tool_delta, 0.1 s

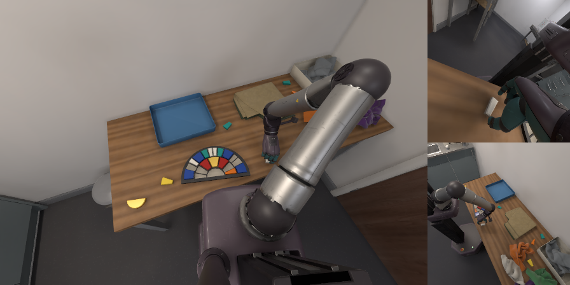R 275 762 359, 0 100 0, 8 0 -100, 36, tips 15 11 124, 15 82 126, 6 44 74, -10 40 66, -21 39 59. Base. Camera 803, 0 87 49, 100 0 0

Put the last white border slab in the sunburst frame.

R499500508500500500501t500500500i500500500m500500500r500500500l500500500
